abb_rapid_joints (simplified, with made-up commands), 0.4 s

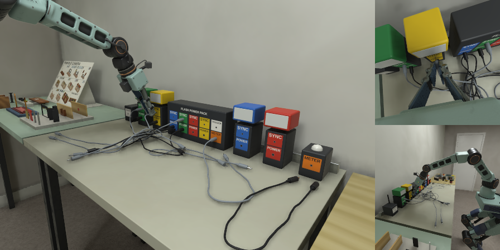R joints -42 48 -38 73 27 38 4, 735 212 95, 51 0 -86, 1 -100 0, 11. Torso joints 222. Base. Camera 115 -565 312, 71 65 -27, 68 -74 2
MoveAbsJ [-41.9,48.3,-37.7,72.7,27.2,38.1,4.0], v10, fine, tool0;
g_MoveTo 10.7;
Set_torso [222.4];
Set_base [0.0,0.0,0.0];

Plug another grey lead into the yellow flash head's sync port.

MoveAbsJ [-39.8,50.7,-37.2,67.9,27.4,40.0,4.3], v50, fine, tool0;
g_MoveTo 0.0;
